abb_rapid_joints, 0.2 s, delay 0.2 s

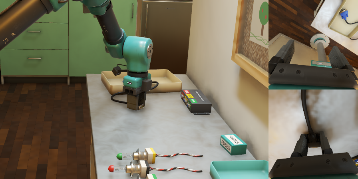R joints -16 50 97 -29 43 -78, 663 -101 14, 0 0 -100, 89 46 0, 33. L joints -6 33 77 -21 73 13, 684 311 258, 0 0 -100, 0 -100 0, 94. Camera -58 -1324 545, 48 82 -32, 87 -49 5
T_ROB_R: MoveAbsJ [-15.8,49.8,96.7,-29.0,43.0,-78.4], vmax, fine, tool0;
T_ROB_R: g_MoveTo 33.3;
T_ROB_L: MoveAbsJ [-6.0,33.1,76.9,-20.8,73.3,12.7], vmax, fine, tool0;
T_ROB_L: g_MoveTo 94.0;

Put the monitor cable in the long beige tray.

T_ROB_R: MoveAbsJ [-18.2,45.1,94.5,-25.4,49.6,-80.8], vmax, fine, tool0;
T_ROB_R: g_MoveTo 0.4;
